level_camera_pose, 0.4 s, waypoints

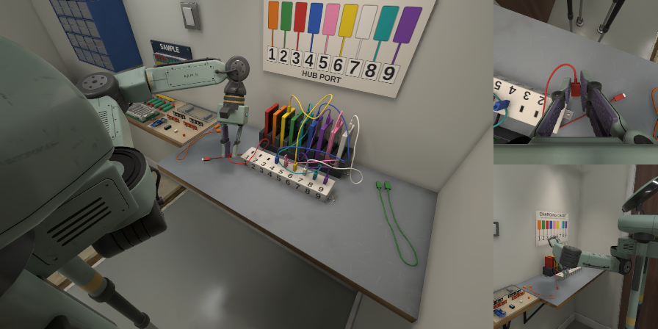R -71 451 572, -13 90 -42, -96 0 29, 16. Base. Camera 534, -3 66 75, 100 4 0
R482613393487590458404500529016 B500500500

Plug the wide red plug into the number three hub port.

R489617391471587460419500558013
